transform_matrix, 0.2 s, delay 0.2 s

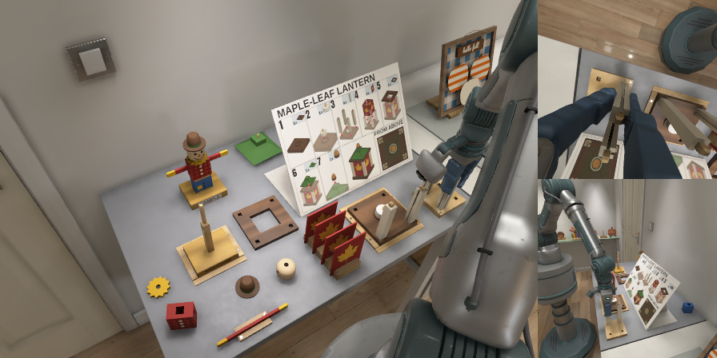R 295 -526 104, 0 0 -100, 12 99 0, 19. Base. Camera 39 240 852, 54 -41 -73, -61 -79 -1
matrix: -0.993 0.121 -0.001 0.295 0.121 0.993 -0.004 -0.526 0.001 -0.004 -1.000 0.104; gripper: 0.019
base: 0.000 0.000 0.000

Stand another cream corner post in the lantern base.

matrix: -0.993 0.121 0.000 0.300 0.121 0.993 -0.006 -0.522 -0.001 -0.006 -1.000 0.186; gripper: 0.011
